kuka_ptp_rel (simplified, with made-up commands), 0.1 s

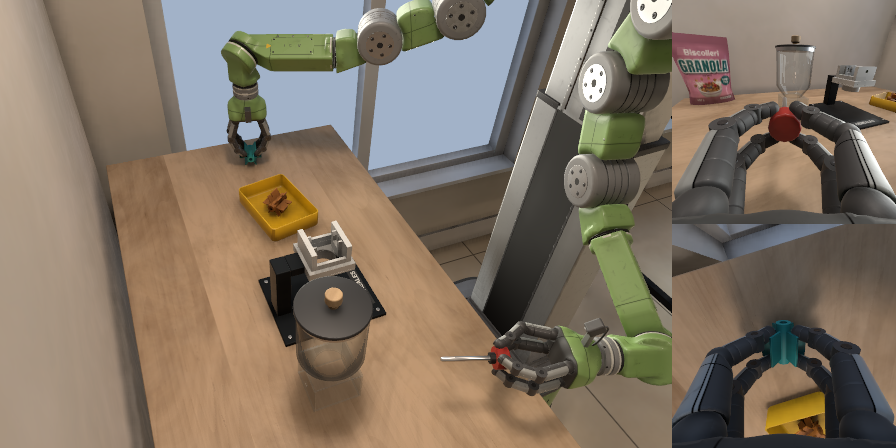R joints 27 23 31 32 147 104 -46, 548 -437 803, 0 0 -100, -97 24 0, 17, tips 18 -16 147, 18 16 148, -18 17 147, -18 -17 147. L joints 74 -20 25 63 -131 116 120, 389 362 870, 93 -36 0, -36 -93 0, 10, tips 20 13 145, 18 -13 146, -18 -10 145, -18 12 145. Torso joints 751. Base. Camera 848 670 1559, -34 -67 -66, -91 41 5

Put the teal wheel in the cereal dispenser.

R: GRIP(1.5)
R: SET_thumb({thumb_x 0.0, thumb_y 4.1, thumb_z -1.2})
R: SET_index({index_x 0.0, index_y -4.8, index_z -1.9})
R: SET_middle({middle_x 0.0, middle_y -1.4, middle_z -1.1})
R: SET_ring({ring_x 0.0, ring_y 1.6, ring_z -1.2})
L: GRIP(0.0)
